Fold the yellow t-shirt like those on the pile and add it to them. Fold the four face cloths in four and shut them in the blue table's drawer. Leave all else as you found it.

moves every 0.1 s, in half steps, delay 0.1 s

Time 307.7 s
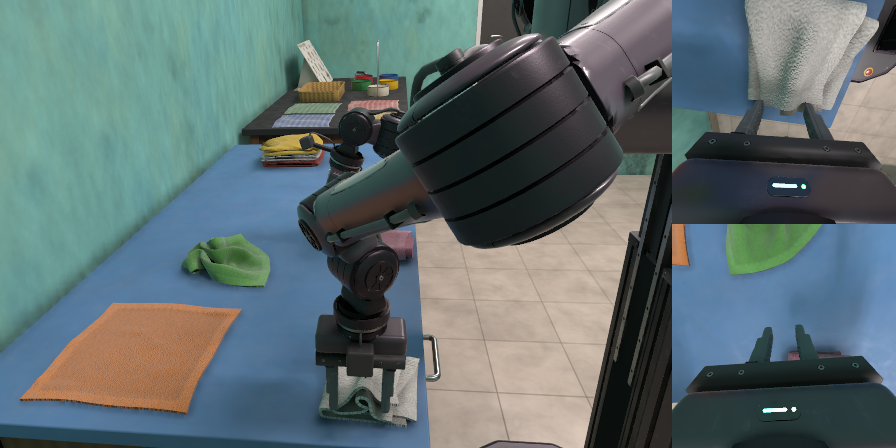C524 R490606494465594502506501600032e594574471 L503625380496600501600504493058e524518317

L504496503
L503494501
L502502499
L502506499
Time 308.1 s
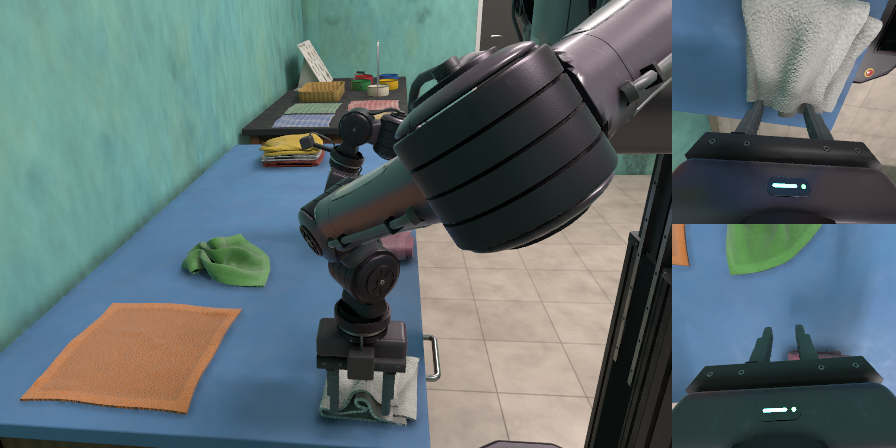C524 R490606494465594502506501600032e594574471 L504626380496600501600504493058e524518317

L503506501
L503504501
hold
hold
L503500501498500501508
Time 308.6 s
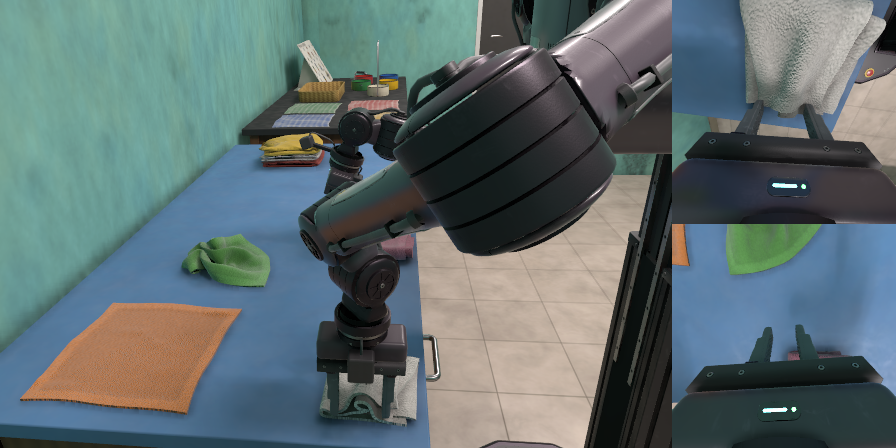C524 R490606494465594502506501600032e594574471 L504626380496600501600504493058e524518318

L504502500
L507502501500500500516
L507502501
L506502499500500500508
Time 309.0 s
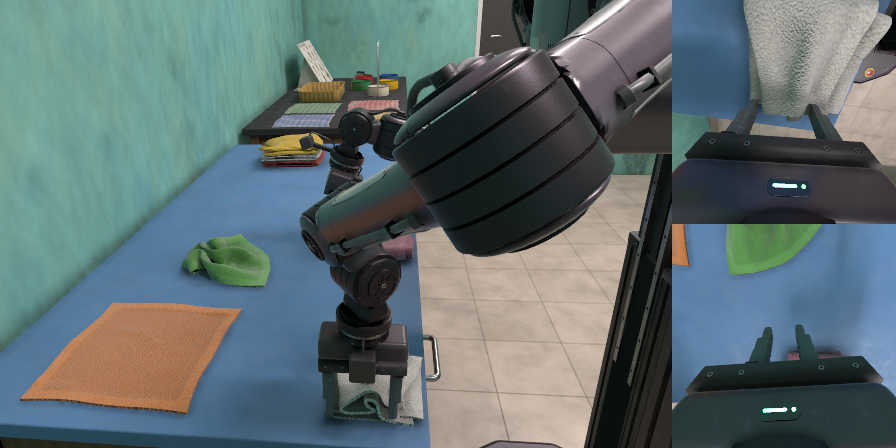C524 R490606494465594502506501600032e594574471 L504627380496600500600504493074e524519318

L506502499
L507502501501500502509
L507504501
L508504498498500501508
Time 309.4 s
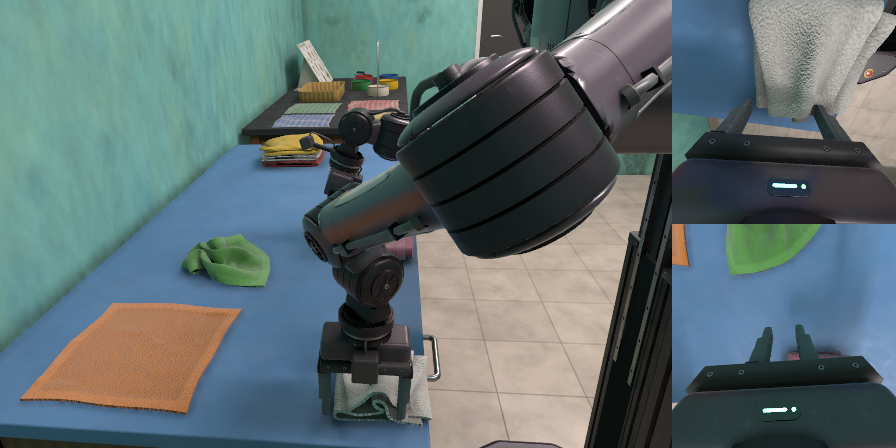C524 R490606494465594502506501600032e594574471 L505627380495600501600505494090e524519317

L508502498
L507502501500500500508
L507504501
L506504499
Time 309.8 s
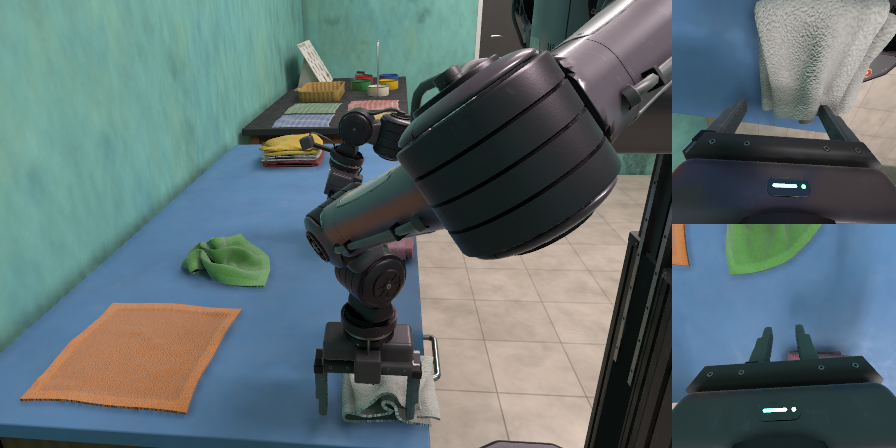C524 R490606494465594502506501600032e594574471 L506627380496600501600504494106e524519317

L506502499499500503500
hold
L503504498
hold
hold
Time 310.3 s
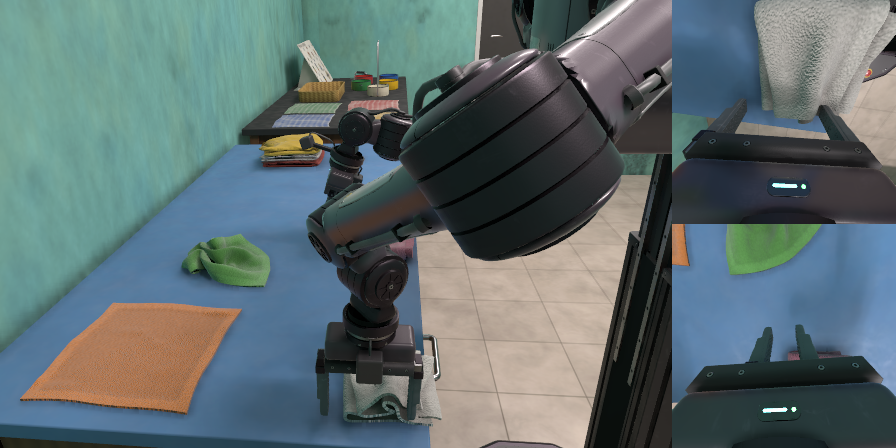C524 R490606494465594502506501600032e594574471 L506627380496600501600504494106e524519317

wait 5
R499498498
R489496488
R470494471497500504500
R450492450495498507500
R433486428494496510500
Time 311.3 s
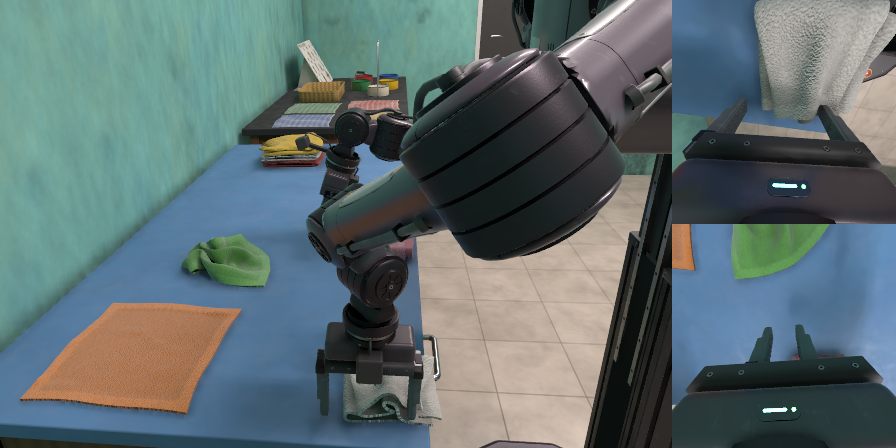C524 R485606490464593500506502600032e590574472 L506627380496600501600504494106e524519317

R421482407493494513500e444500519
R414478390492494514500e435496522
R416478377491494512500e426490518 L503504501
R422480367492492511500e420484517
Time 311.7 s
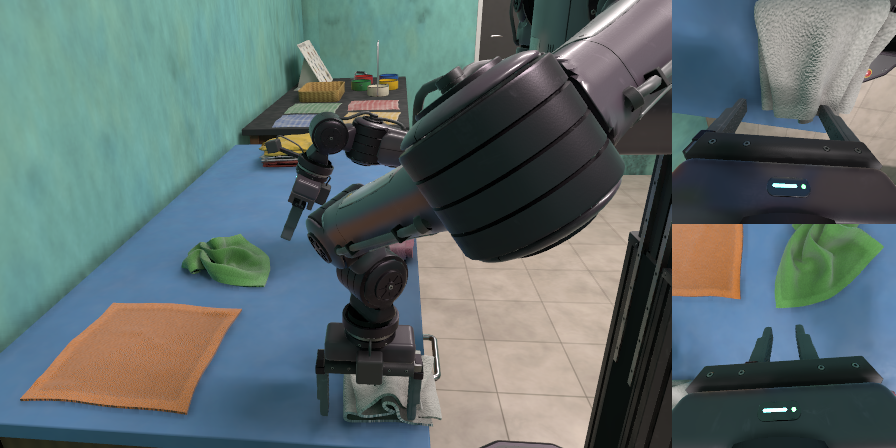C524 R467602468456590494502507600032e577573477 L506627380496600501600504494106e524519317

R434484368494492510500e417478519
R448494378494492506500e416472521
R462506395495494503500e418466520
R473516419498498501500e422460520
